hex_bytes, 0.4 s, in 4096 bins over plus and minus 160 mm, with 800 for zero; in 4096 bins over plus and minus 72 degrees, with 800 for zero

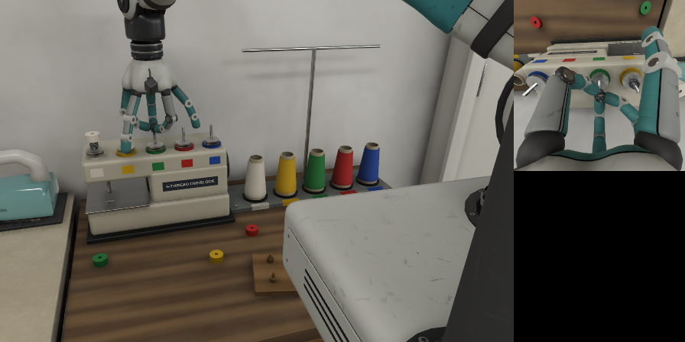R -206 305 808, 0 100 0, -78 0 63, 12, tips 0 -14 132, 90 -29 145, 8 11 132, -8 11 133, -89 -29 145. Base. Camera 524, 1 44 90, 100 -2 0

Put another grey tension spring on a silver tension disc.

802804930800800800FFF8007DD81680080080080D81C81A7EF8188058017FF80E800800800
